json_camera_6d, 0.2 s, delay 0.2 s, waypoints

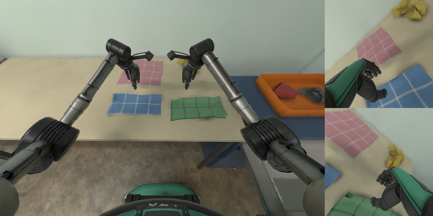R 120 -126 618, 0 74 67, 1 -67 74, 46, tips 15 16 124, 21 78 126, 4 77 125, -12 77 122, -28 80 109. L -135 -126 618, -1 74 68, 0 68 -74, 45, tips 15 -17 124, 21 -77 126, 4 -77 125, -13 -78 122, -27 -80 110. Base. Head 0 45. Camera 1283, 0 -61 -79
{"right": {"position": [0.120, -0.126, 0.618], "rotation": [-1.000, -0.012, 0.008, 0.014, -0.673, 0.740], "gripper": 0.046, "thumb": [0.015, 0.016, 0.124], "index": [0.021, 0.078, 0.126], "middle": [0.004, 0.077, 0.125], "ring": [-0.012, 0.077, 0.122], "little": [-0.028, 0.080, 0.109]}, "left": {"position": [-0.135, -0.126, 0.618], "rotation": [1.000, 0.010, 0.003, -0.005, 0.677, -0.736], "gripper": 0.045, "thumb": [0.015, -0.017, 0.124], "index": [0.021, -0.077, 0.126], "middle": [0.004, -0.077, 0.125], "ring": [-0.013, -0.078, 0.122], "little": [-0.027, -0.080, 0.110]}, "base": [0.000, 0.000, 0.000], "head": [0.001, 0.786]}

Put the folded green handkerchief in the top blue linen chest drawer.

{"right": {"position": [0.118, -0.126, 0.617], "rotation": [-1.000, -0.009, 0.009, 0.013, -0.668, 0.744], "gripper": 0.046, "thumb": [0.015, 0.016, 0.124], "index": [0.021, 0.078, 0.126], "middle": [0.004, 0.077, 0.125], "ring": [-0.012, 0.078, 0.122], "little": [-0.028, 0.080, 0.109]}, "left": {"position": [-0.137, -0.126, 0.618], "rotation": [1.000, 0.007, 0.000, -0.004, 0.669, -0.744], "gripper": 0.045, "thumb": [0.015, -0.017, 0.124], "index": [0.021, -0.077, 0.126], "middle": [0.004, -0.077, 0.125], "ring": [-0.012, -0.077, 0.122], "little": [-0.027, -0.080, 0.110]}, "base": [0.001, -0.017, -0.002], "head": [0.002, 0.786]}
